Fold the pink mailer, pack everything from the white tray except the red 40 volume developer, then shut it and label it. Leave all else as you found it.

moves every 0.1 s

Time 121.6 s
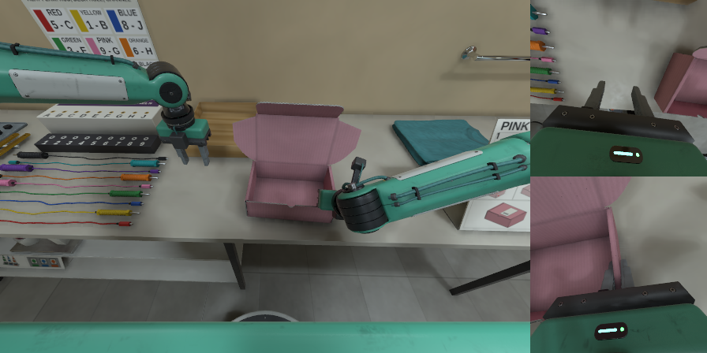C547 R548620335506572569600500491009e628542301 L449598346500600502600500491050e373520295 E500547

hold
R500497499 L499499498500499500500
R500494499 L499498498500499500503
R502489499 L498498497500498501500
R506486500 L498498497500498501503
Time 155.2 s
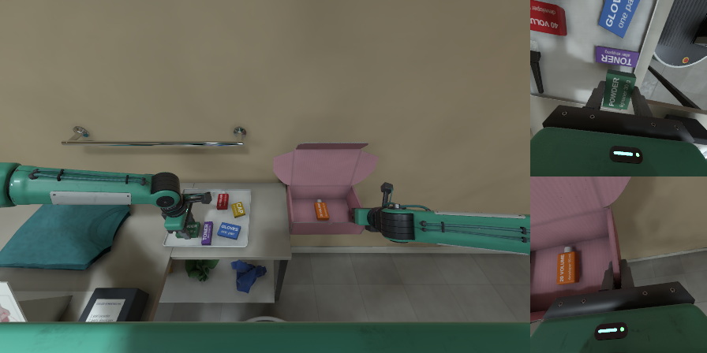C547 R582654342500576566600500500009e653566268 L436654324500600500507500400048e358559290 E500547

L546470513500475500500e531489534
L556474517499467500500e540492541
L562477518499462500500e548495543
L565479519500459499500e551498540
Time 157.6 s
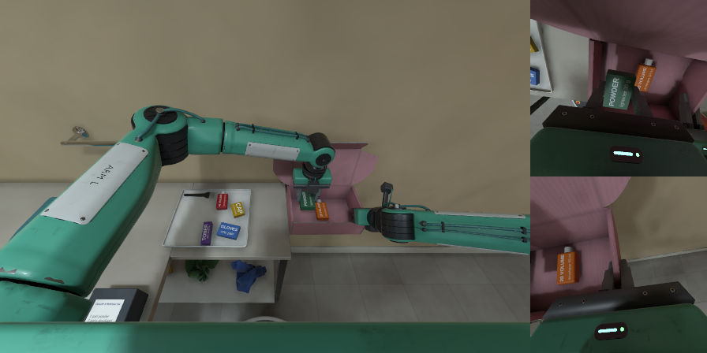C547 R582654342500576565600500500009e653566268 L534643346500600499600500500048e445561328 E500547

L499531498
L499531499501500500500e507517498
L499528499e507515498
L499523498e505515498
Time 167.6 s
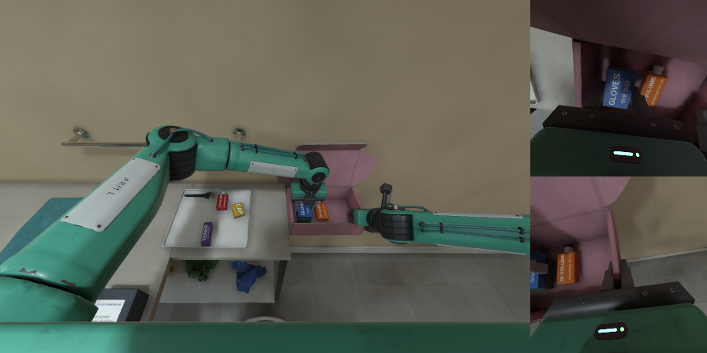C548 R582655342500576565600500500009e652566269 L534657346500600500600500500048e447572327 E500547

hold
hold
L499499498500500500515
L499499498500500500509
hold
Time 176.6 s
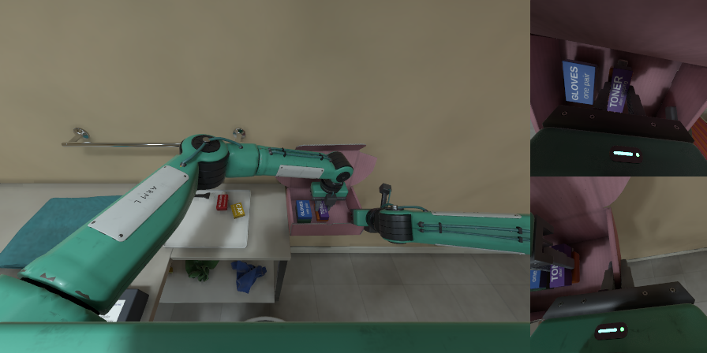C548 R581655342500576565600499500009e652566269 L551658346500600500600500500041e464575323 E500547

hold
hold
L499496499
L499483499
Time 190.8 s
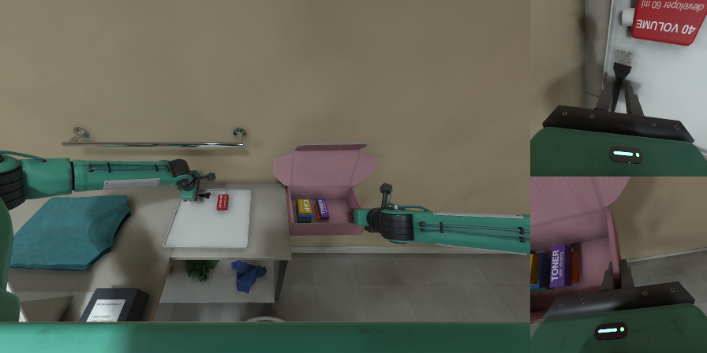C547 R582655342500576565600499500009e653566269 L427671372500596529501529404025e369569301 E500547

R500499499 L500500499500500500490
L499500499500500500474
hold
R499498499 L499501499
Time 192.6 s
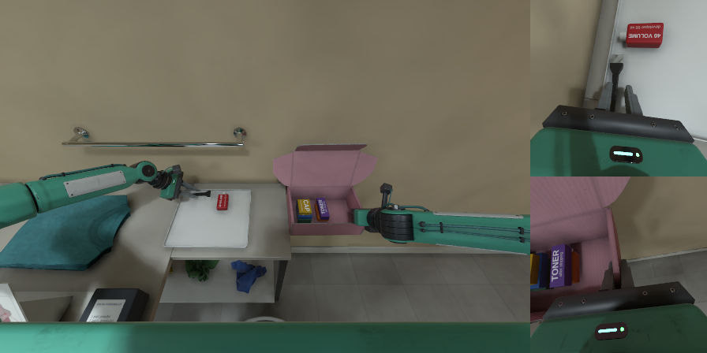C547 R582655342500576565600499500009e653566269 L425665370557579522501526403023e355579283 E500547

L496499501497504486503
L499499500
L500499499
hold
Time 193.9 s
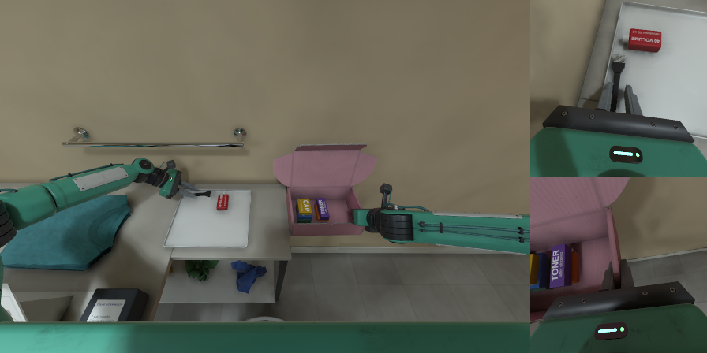C548 R582655342500576565600499500009e653566269 L424668372567574510503510401022e360585287 E500547

hold
hold
hold
L500501499
L500503499
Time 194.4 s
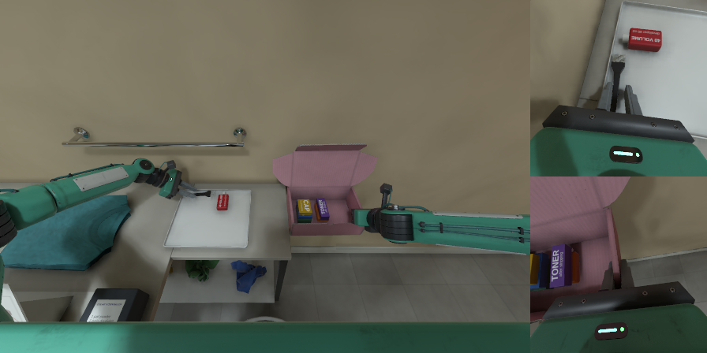C547 R582655342500576565600499500009e653566269 L424668372567574510503510401022e360585287 E500547

L500504499
L500504499
L500504499
L500504499
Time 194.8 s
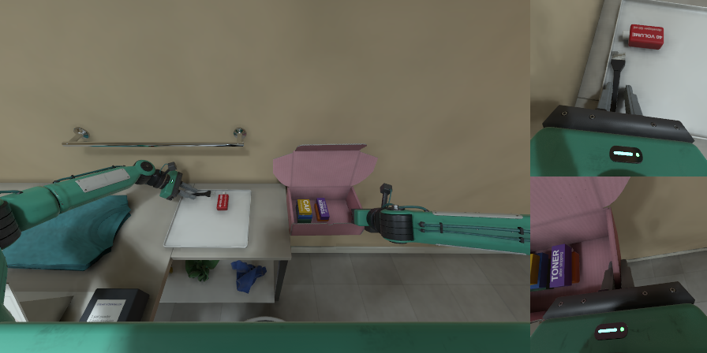C547 R582655342500576565600499500009e653566269 L424670372567574510503510401022e360586287 E500547

L500504499
L500504499
R500499499 L500499499
hold
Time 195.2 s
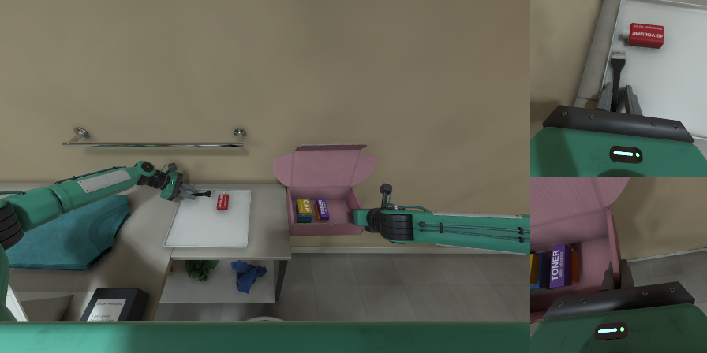C547 R582655342500576565600499500009e653567269 L424671372567574510503510401022e361587288 E500547

hold
hold
hold
hold
L499499499500500500477
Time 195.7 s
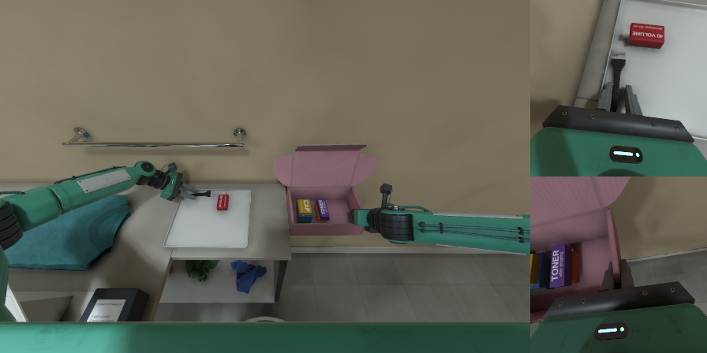C547 R582655342500576565600499500009e653566269 L424671372567574510503510401022e361587288 E500547

hold
hold
hold
hold
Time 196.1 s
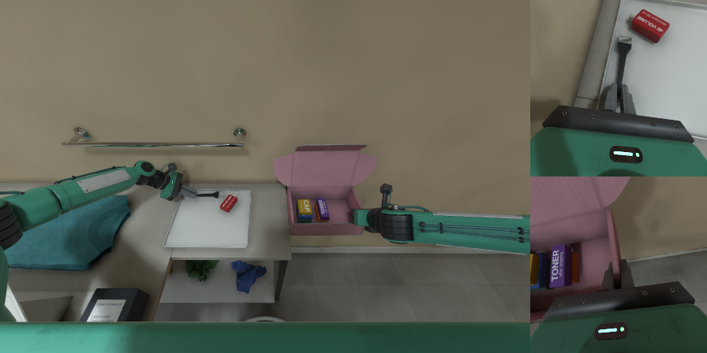C547 R582655342500576565600499500009e653566269 L424671372567574510503510401007e361587287 E500547

hold
L499497498
L496496497
L492496494500501500500
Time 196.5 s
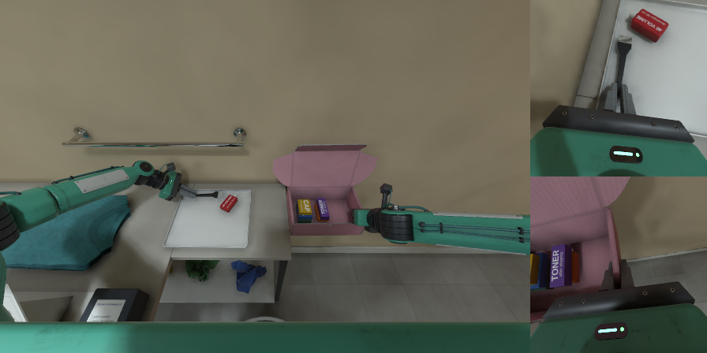C548 R582655342500576565600499500009e653566269 L423670371567574510503510401007e360586287 E500547

L489496490500503500500
L488497487500505500500
L489498484500507500500
L494499483500510500500
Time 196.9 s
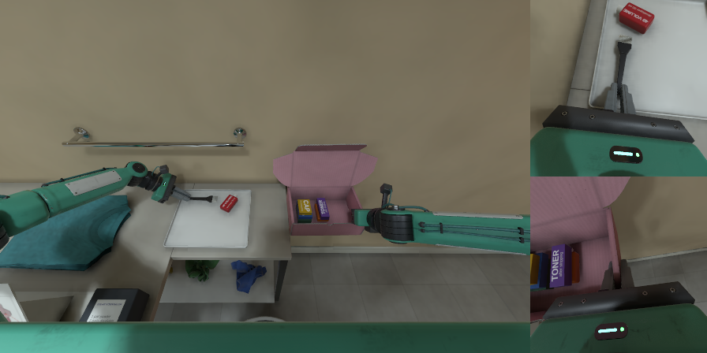C547 R582655342500576565600499500009e653566269 L418670366567574504495510401007e358586284 E500547

L498499482500513500500
L499499482500514500500
L500499482500514500500e503498505
L500500483500513500500
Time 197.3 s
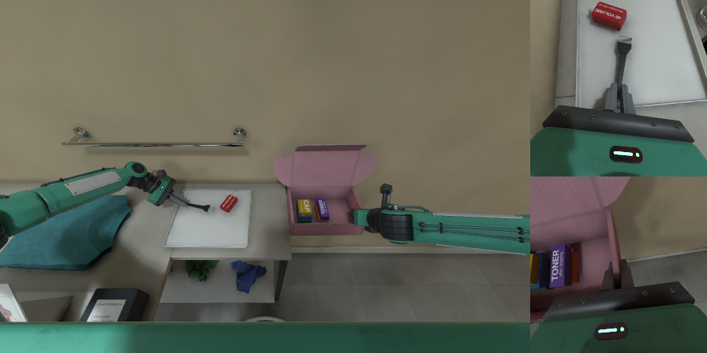C547 R582655342500576565600499500009e653567269 L418670359567574491475511404007e357586284 E500547

L500501485500512500500
L500502490500508500500
L500502495500504500500
hold
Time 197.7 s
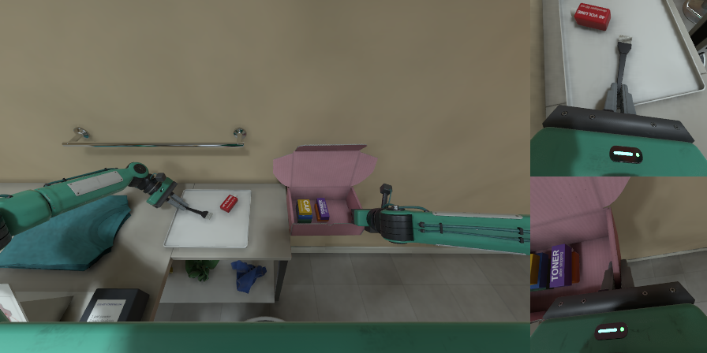C547 R582655342500576565600499500009e653567269 L418671355566574484466510407007e358586284 E500547

hold
hold
L500499499500500500515
hold
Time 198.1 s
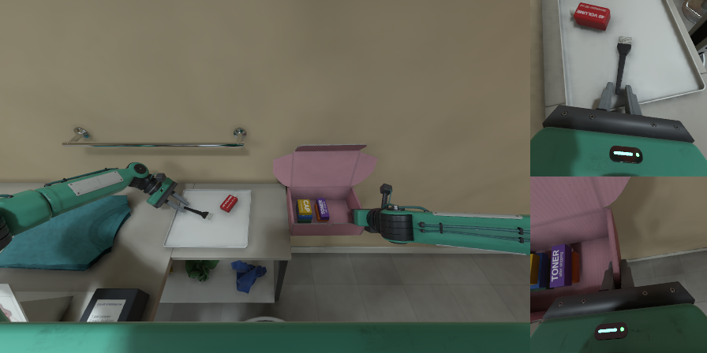C547 R582655342500576565600499500009e653567269 L418671355566574484466510407022e358586285 E500547

hold
hold
L500497499
L499494498
L500489496500497501503
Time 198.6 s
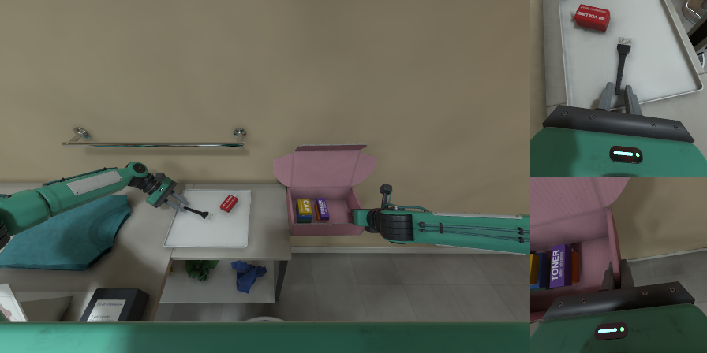C547 R582655342500576565600499500009e653567269 L418670355566574484466510407022e358586284 E500547

L504485494499492502500
L510482491497484504508
L517483487496475506500
L522485486495470507508e485478484
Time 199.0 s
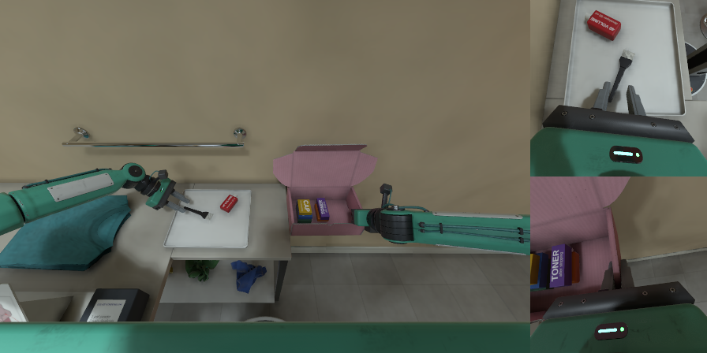C547 R582655342500576565600499500009e653566269 L423663351562578499493504400039e352580277 E500547

L525488488495469507500e491476493
L527490491494469507508e498474504
L527492496494471507500e505476514
L528493501495473506500e511477523
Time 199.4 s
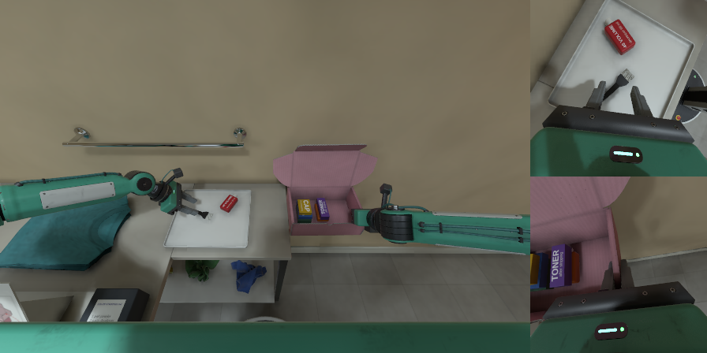C547 R582655342500576565600499500009e653567269 L432660349552584515530499405047e350569278 E500547

L528494505495474506508e514486525
L530494508495474506500e518502526
L531495510495473506507e520513526
L532496511495472506500e525516530
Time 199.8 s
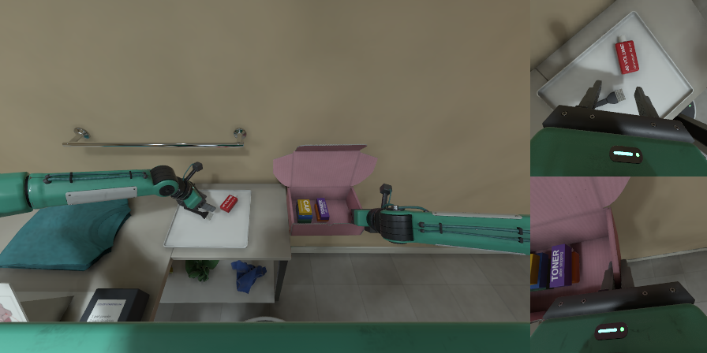C547 R582656342500576565600499500009e653566269 L446658353533590527567497426062e357568288 E500547

L534494512495471507503
L529494510496475506500
L521496507498482504500
L510498502499490502500
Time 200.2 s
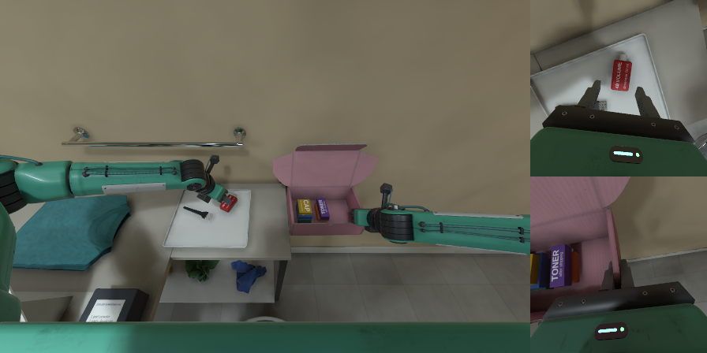C548 R582655342500576565600500500009e653566269 L457656357517594530587500451065e368571300 E500547

hold
L499499499
L499499499500500500500
hold
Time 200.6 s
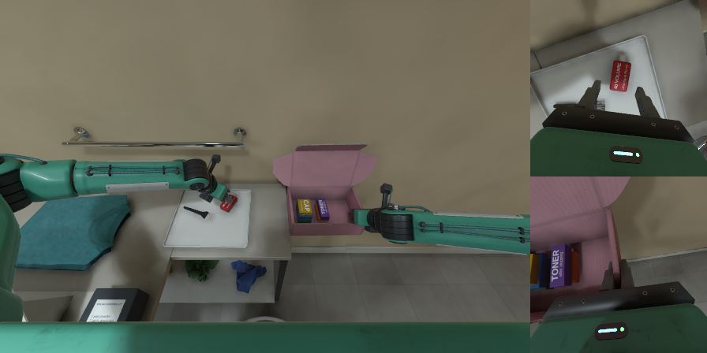C547 R582655342500576565600499500009e653566269 L458656357516594530588501452065e370572302 E500547

hold
L501505501
L503513503
L505520505499499500500
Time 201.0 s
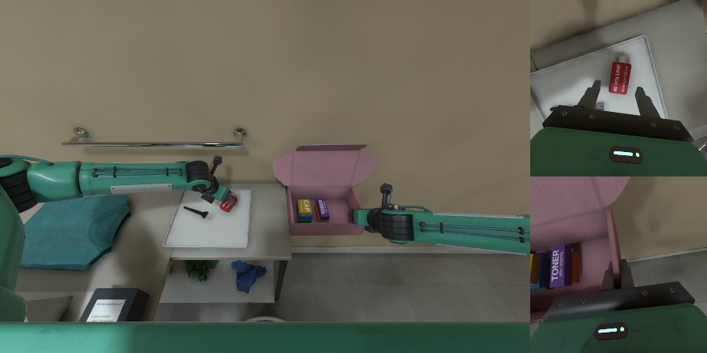C547 R582655342500576565600499500009e653566269 L459659358516594530588500452065e371573303 E500547

L506523506
L506522506
L504519505
L502514504
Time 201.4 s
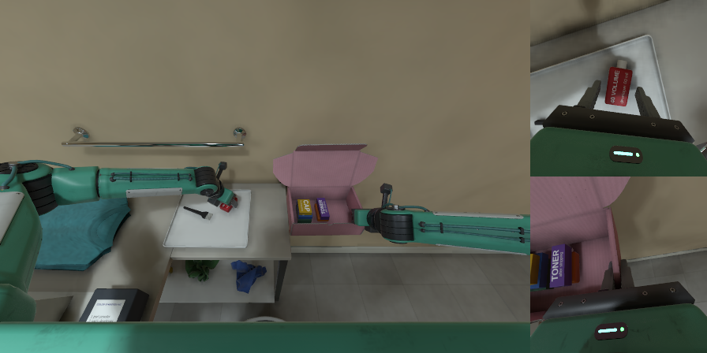C548 R582655342500576565600499500009e653566269 L461668360516594529588500453065e375579305 E500547

L501511503e507505504
L501506501e504500503
hold
hold
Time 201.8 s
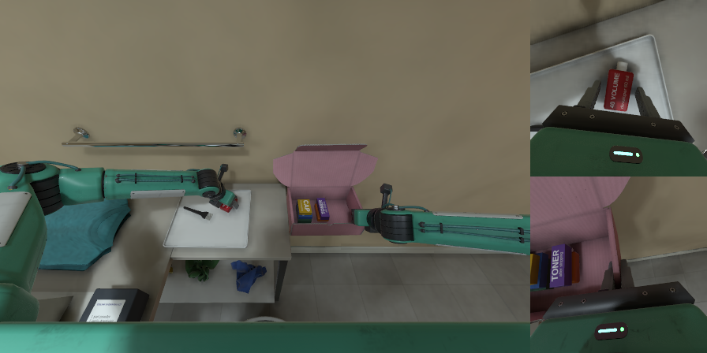C548 R582655342500576565600499500009e653566269 L461671362516594530588500453065e377580306 E500547

L499499499500500500460
L499499499500500500460
L499499499500500500460
L499499499500500500490
L499499499500500500490
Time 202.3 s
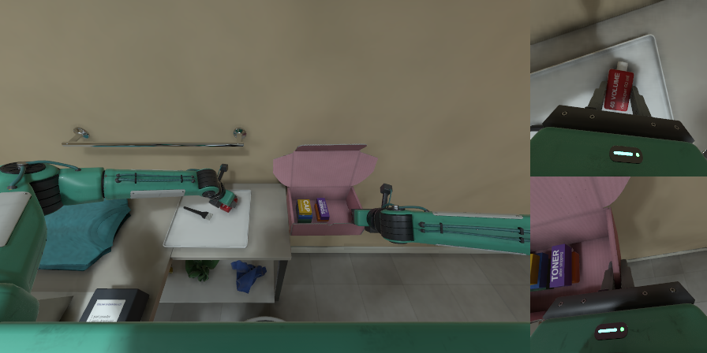C548 R582655342500576565600499500009e653566269 L461671362516594530588500453043e377580306 E500547

L499498499500499500490
L498496499500497500500
L496495500500493499500
L494496500501488499500
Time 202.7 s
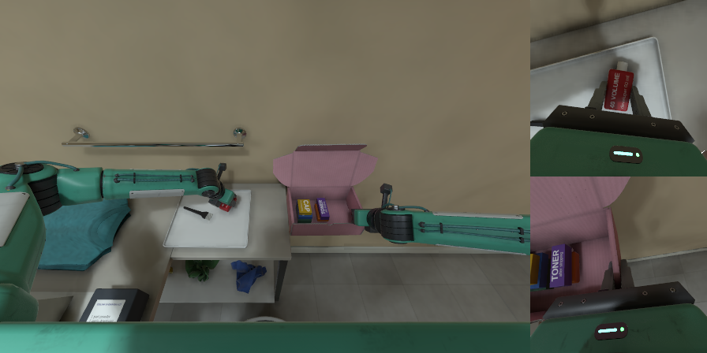C548 R582655342500576565600499500009e653566269 L460670362514594531591499460043e376580306 E500547

L492498499501484500500
L491499499500482500500
L491499499500481500500
L490499499500481500500
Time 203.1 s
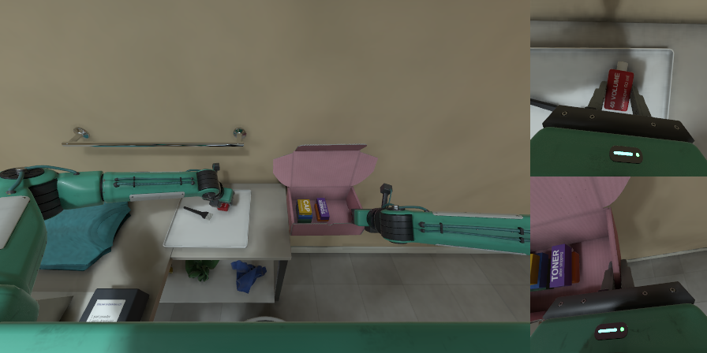C548 R582655342500576565600499500009e653566269 L456670362505594534599500485043e376582305 E500547

L491499499500482500500e504503502
L491500499500484500500
L494501500500489500500
L497503499500494500500
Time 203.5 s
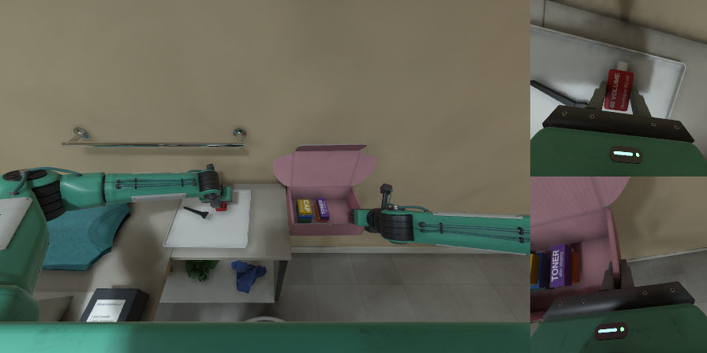C547 R582655342500576565600499500009e653566269 L454670362499594534600500504043e376584305 E500547

L499501499
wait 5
L499499499
hold
L499499499
hold
hold
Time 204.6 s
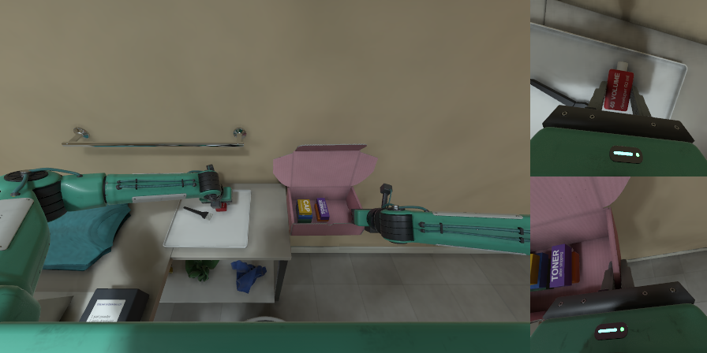C547 R582655342500576565600499500009e653566269 L453671362498594534600500506043e377584305 E500547

L499499499500500500515
hold
hold
hold
L500497499
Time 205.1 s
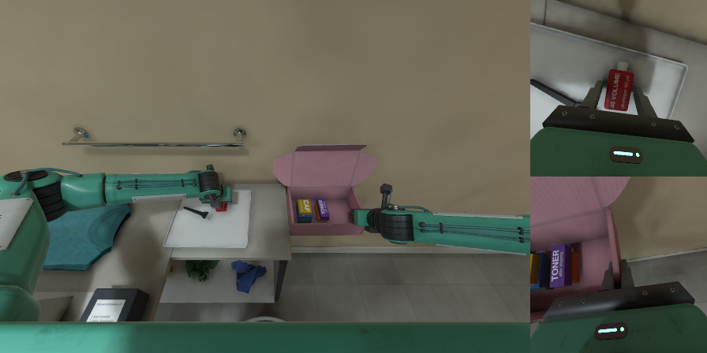C547 R582655342500576565600499500009e653566269 L453671362498594534600500506058e377584305 E500547

L500492497
L499485494500502500500
L497479491499507501500
L494477489498516503496
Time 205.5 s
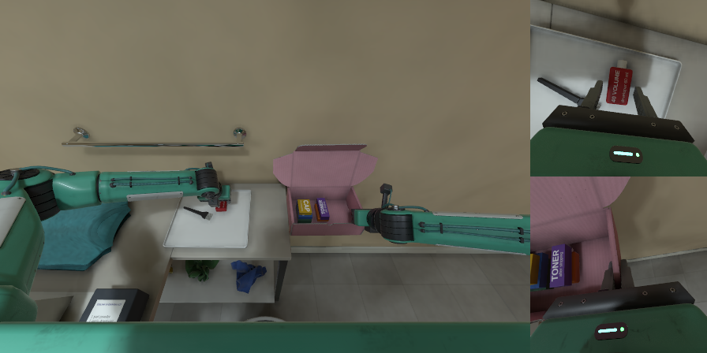C548 R582655342500576565600499500009e653566269 L453667361499594534600500504058e374581304 E500547

L488480490497529505500e486476494
L483485491495539507497
L480488492494544508500
L480490491494547508497
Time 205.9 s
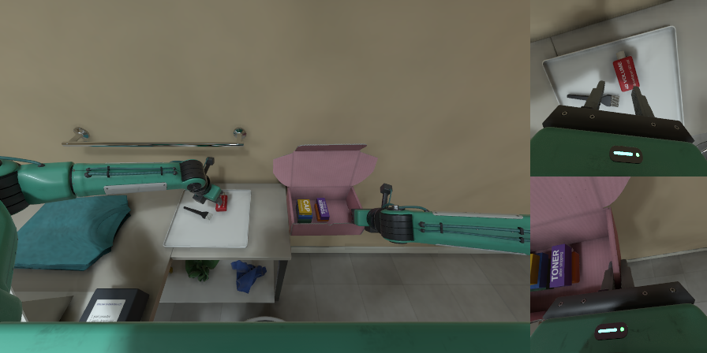C547 R582655342500576565600499500009e653566269 L448659357505596527591507460051e368571300 E500547

L480489491494548508500e490479493
L479489491494547508496
L479490492495547508500
L478494493494547508497
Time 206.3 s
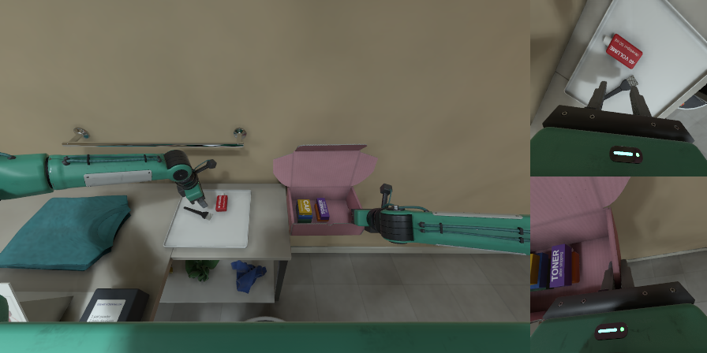C547 R582655342500576565600499500009e653567269 L438655353508599512536508407044e363564296 E500547

L478497494494546509500
L479500495495543508500e501492502
L484502496496533506500
L489500497497522504500
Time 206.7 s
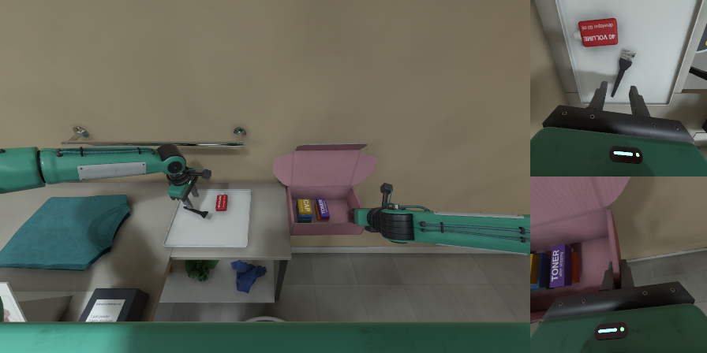C547 R582655342500576565600499500009e653566268 L431654351502600502481502402041e363561296 E500547

L495499498499511502500
hold
hold
L500508499500502500500
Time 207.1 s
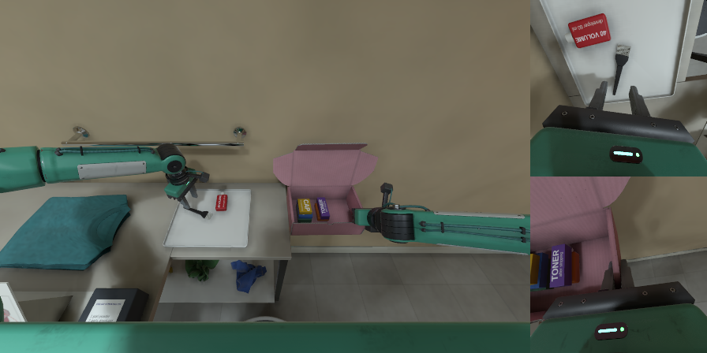C547 R582654342500576565600499500009e653566268 L429654351500600500467500405041e363560296 E500547

L501518499500504500500
L501526500500505500500
L501528500501504500500
L500527499e507511506
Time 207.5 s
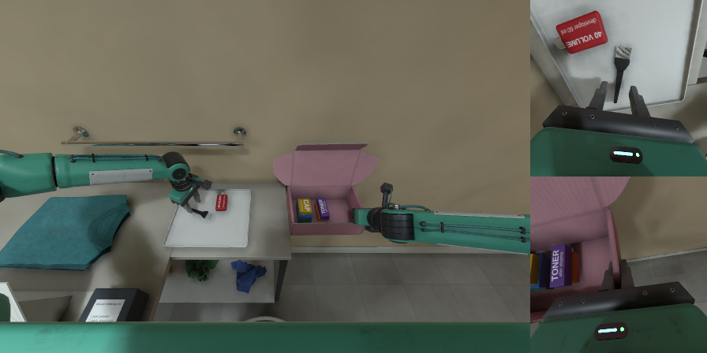C547 R582655342500576565600499500009e653566268 L429662351500600500462500408041e365565298 E500547

L500522499500501499500
L500515499
L500509499
L500504499
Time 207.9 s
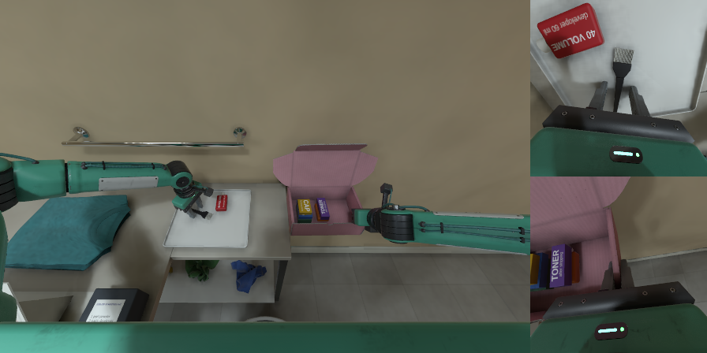C548 R582655342500576565600499500009e653566268 L429671351500600500461500408041e367569300 E500547

hold
L499499499
hold
L499499499500500500460
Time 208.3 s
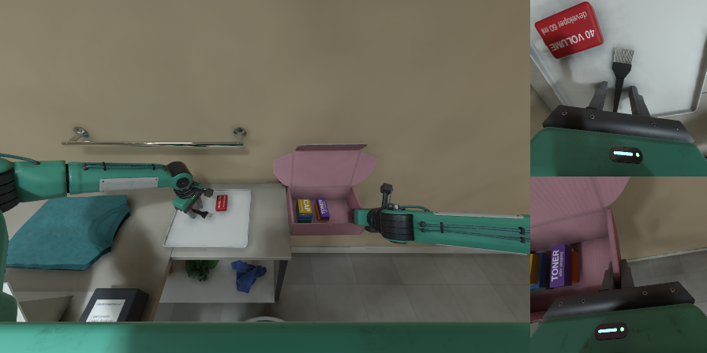C547 R582655342500576565600499500009e653566269 L429672351500600500461500408039e367569300 E500547

L500499499
hold
hold
L500498499
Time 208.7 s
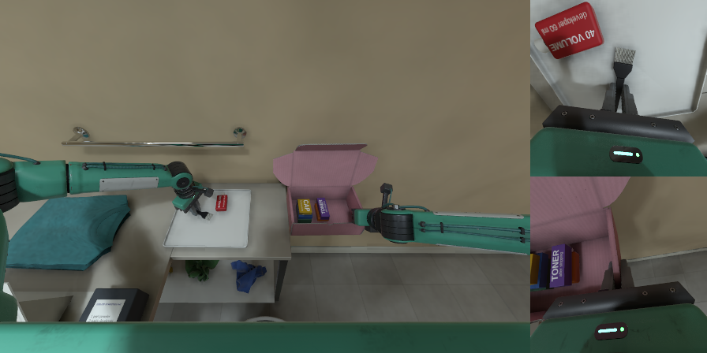C547 R582655342500576565600499500009e653566269 L429672351500600500461500408011e367569300 E500547

L500495499
L499491499
L500482499
L502473498500499500500
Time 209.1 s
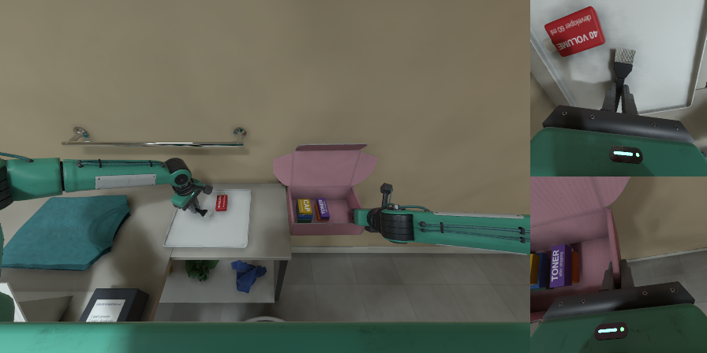C548 R582655342500576565600499500009e653566268 L429668351501600500461500408011e366568299 E500547

L509466497500496500500
L517463496500491500500e504482505
L530464495500483500500
L542468493500475500500
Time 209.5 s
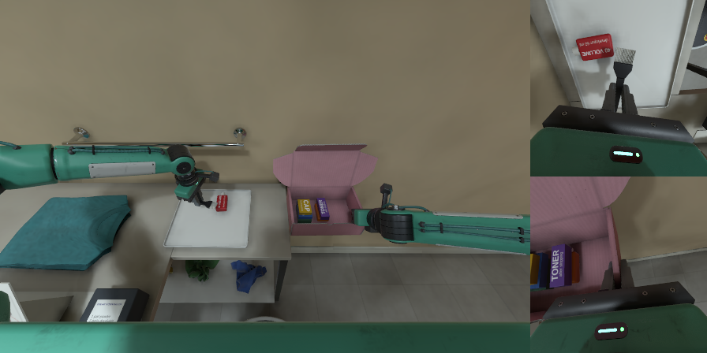C547 R582655342500576565600499500009e653566269 L439653350500600500479500402011e367561300 E500547

L553474491499468500500
L559479490499462500500e533495527
L561482489500459500500e539495529
L561482490500459499500e543496528
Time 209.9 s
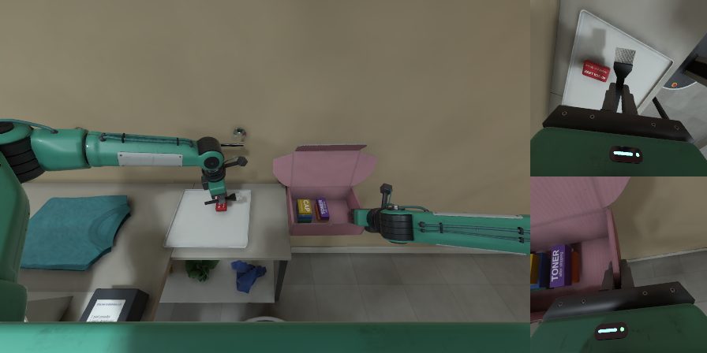C548 R582656342500576565600499500009e653567269 L463644346499600500533501406011e380559311 E500547

L562482490500459499500e544497526
L561483490500458499500e549498525
Re500499501 L562485491500458499500e551499523
L562488493500458499500e554499520
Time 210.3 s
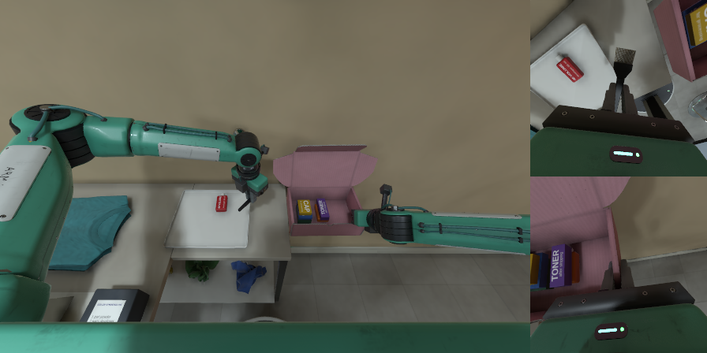C547 R582656342500576565600500500009e653566269 L486639343500600501576501435011e399557321 E500547

L563492496500460499500
L563494499500462499500
L564499500500468499500
L564501501500475499500e564508507
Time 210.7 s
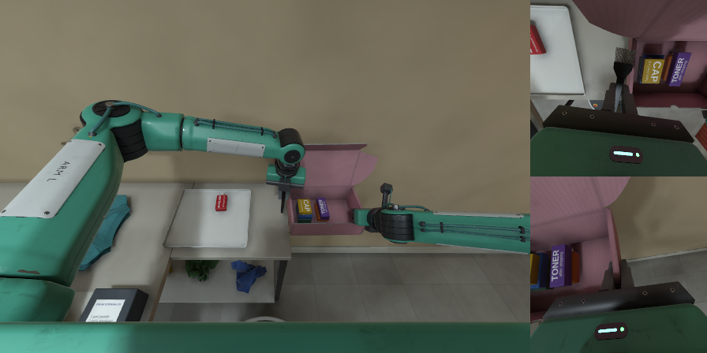C548 R582655342500576565600499500009e652566269 L513636343499600500599501484011e424558327 E500547

L565502502500484499500e566507502
L564502502500491499500e567508498
L558504501
L548504501501499499500
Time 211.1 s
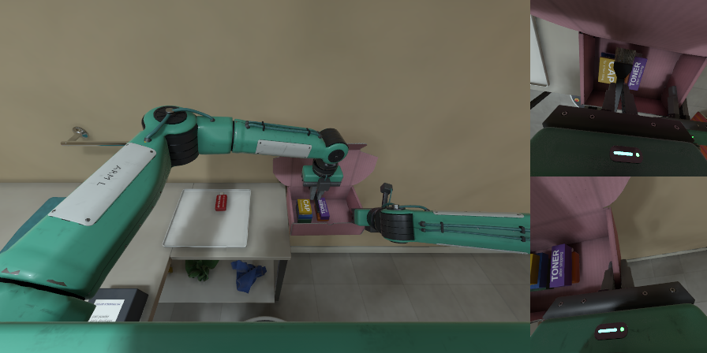C548 R582655342500576565600499500009e652565269 L540637344499600499600501500011e451561327 E500547

L534503501
L521502500
L509501500
hold
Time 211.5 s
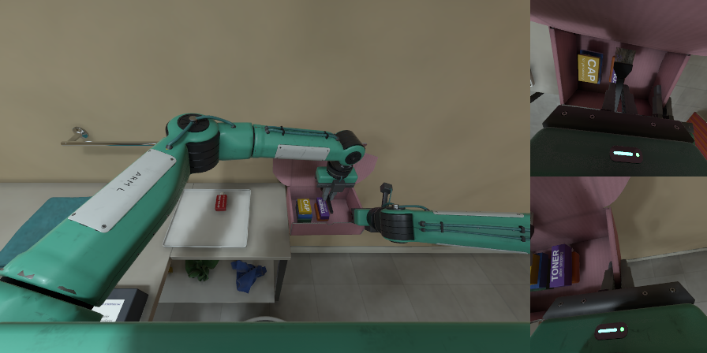C548 R582655342500576565600499500009e652565269 L551638345500600500600500500011e461564325 E500547

hold
hold
hold
L499505498
L499512498
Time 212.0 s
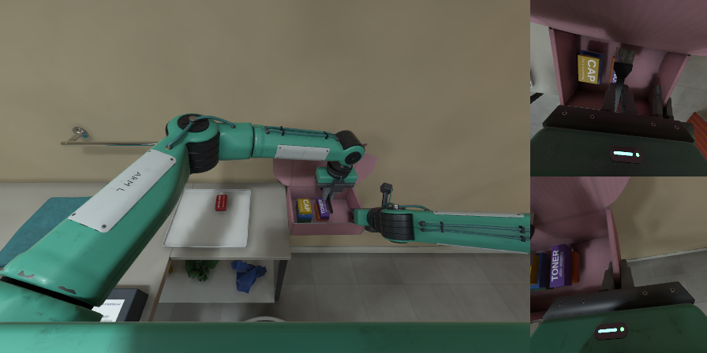C548 R582655342500576565600500500009e652565269 L551639345500600500600500500011e461564325 E500547

L498521498e506511498
L498525499
L498524499
L499518499
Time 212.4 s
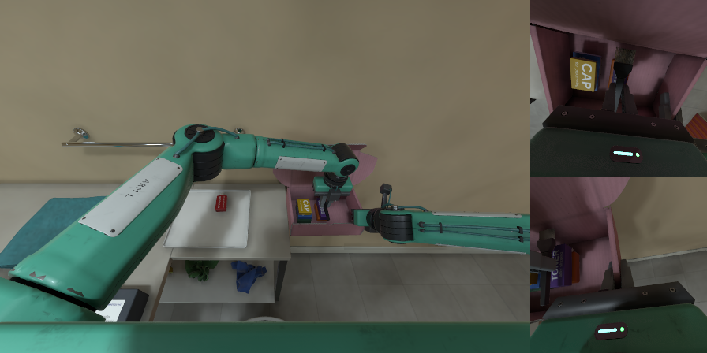C548 R582656342500576565600500500009e652566269 L551650344500600500600500500011e463570324 E500547

L499511499
L499506499
hold
hold
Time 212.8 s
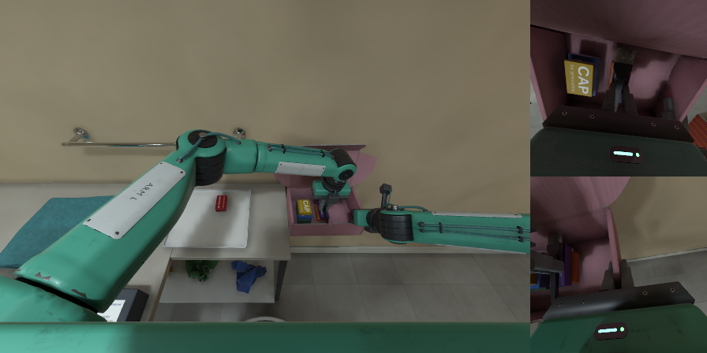C548 R582656342501576565600499500009e652566269 L551653344500600500600500500011e463573323 E500547

hold
L499499499500500501515
L499499499500500501511
hold
